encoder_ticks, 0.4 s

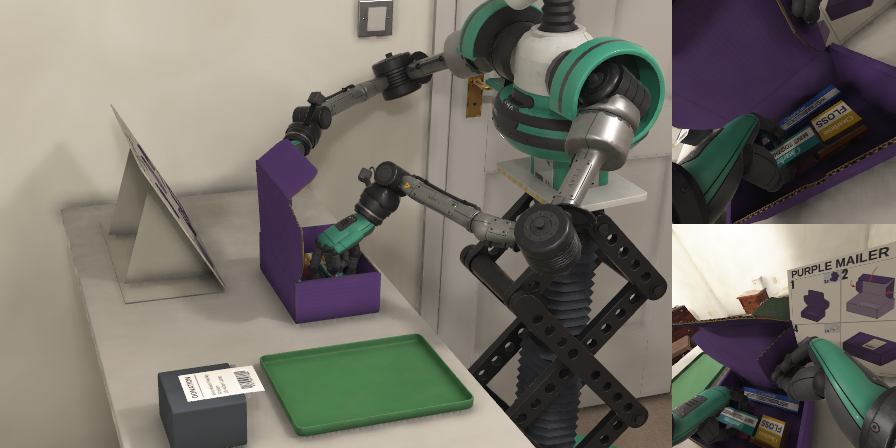R joints 50 56 -59 104 76 -28 53, 538 -82 158, -1 79 -61, 100 2 1, 0, tips 15 47 122, 25 47 124, 6 51 125, -10 43 56, -22 42 51. L joints 44 32 -64 108 16 -81 66, 479 52 39, 0 0 -100, -100 -2 0, 27, tips 15 -26 123, 24 -68 125, 6 -68 125, -10 -43 56, -22 -42 51. Torso joints 284. Base. Camera 1052 1803 900, -29 -88 -38, -95 30 2
2619,2680,1378,3233,2909,1733,2650,0,15,47,122,25,47,124,6,51,125,-10,43,56,-22,42,51,2552,2408,1319,3282,2225,1125,2795,27,15,-26,123,24,-68,125,6,-68,125,-10,-43,56,-22,-42,51,284,0,0,2048

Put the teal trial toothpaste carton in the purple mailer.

2616,2693,1383,3228,2946,1735,2615,0,16,44,122,24,49,125,5,51,125,-10,42,58,-21,41,52,2552,2407,1319,3280,2227,1124,2794,29,15,-25,123,24,-69,125,6,-69,125,-10,-42,56,-22,-42,51,284,0,0,2048
